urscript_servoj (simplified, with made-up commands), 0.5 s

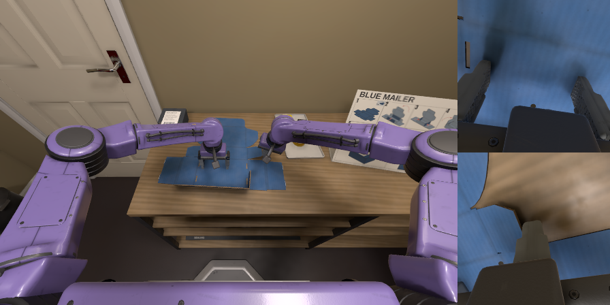R joints 101 37 59 93 -77 -61 90, 585 -159 35, 29 10 -95, -24 -95 -17, 0. L joints 94 19 67 82 -60 -82 83, 533 58 15, 1 0 -100, -1 -100 0, 93. Torso joints 675. Base. Head 0 52. Camera 122 -1 625, 62 0 -79, 0 -100 0
right: servoj([1.7685, 0.6523, 1.0349, 1.6269, -1.3461, -1.0572, 1.5637])
right: rq_move(255)
left: servoj([1.6347, 0.3369, 1.1724, 1.4256, -1.0471, -1.4279, 1.4517])
left: rq_move(2)
set_torso([0.675])
set_base([0.000, 0.000, 0.0000])
set_head([-0.0010, 0.9069])

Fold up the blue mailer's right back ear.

right: servoj([1.6904, 0.5670, 1.2106, 1.4187, -0.9424, -1.1762, 1.2315])
left: servoj([1.6224, 0.3222, 1.1618, 1.4100, -1.0557, -1.4285, 1.4487])
left: rq_move(0)
set_torso([0.674])
set_base([0.000, 0.000, 0.0001])
